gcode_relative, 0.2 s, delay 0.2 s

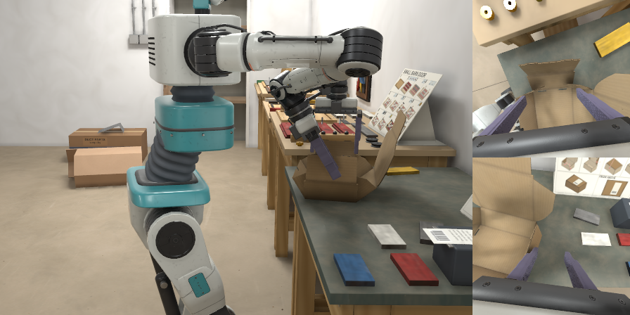R 380 -185 892, 49 -19 -85, -36 -93 0, 67. L 519 94 882, 1 0 -100, 90 -43 1, 128. Base. Camera -199 -1328 1225, 26 94 -23, 96 -26 0

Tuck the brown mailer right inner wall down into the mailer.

T1 G91 G1 X0.0 Y0.0 Z0.0 A0.0 B0.0 C0.0 S67.6
T2 G91 G1 X14.8 Y7.8 Z-7.1 A0.1 B0.2 C-0.2 S128.0
